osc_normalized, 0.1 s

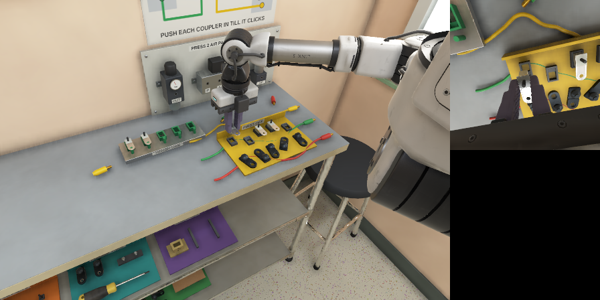R 697 37 69, 0 0 -100, 20 -98 0, 17. Base. Camera 134 255 561, 68 -24 -69, -30 -95 3

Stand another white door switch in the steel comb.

[0.040, 0.112, 0.049, 0.000, 0.000, 0.000, 1.00, 0.000, 0.000, 0.000]
